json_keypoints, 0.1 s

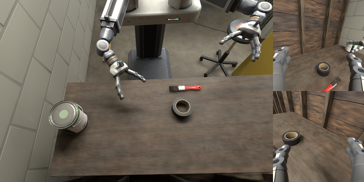R 639 -140 206, 73 58 -37, 66 -73 16, 126, tips 0 -75 146, 12 74 147, -12 74 147. L 531 337 328, 80 -60 -11, -60 -80 3, 126, tips 0 75 145, 12 -74 147, -12 -74 147. Camera 975 -96 885, -42 -3 -91, 2 100 -5
{"right": {"points": [551.5, -208.9, 249.8, 590.6, -86.2, 193.6, 687.3, -193.1, 217.5], "thumb": [0.0, -74.9, 145.6], "index": [11.5, 73.7, 146.7], "middle": [-11.5, 73.7, 146.7]}, "left": {"points": [435.7, 408.5, 340.2, 487.5, 278.3, 330.0, 574.8, 395.4, 325.0], "thumb": [0.0, 75.2, 145.4], "index": [11.5, -74.1, 146.5], "middle": [-11.5, -74.1, 146.5]}}

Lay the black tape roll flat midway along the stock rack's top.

{"right": {"points": [563.1, -154.3, 241.9, 604.1, -35.9, 178.2, 696.0, -147.9, 196.8], "index": [11.5, 73.6, 146.8], "middle": [-11.5, 73.6, 146.8]}, "left": {"points": [435.6, 408.5, 340.2, 487.3, 278.3, 330.1, 574.6, 395.3, 325.1]}}
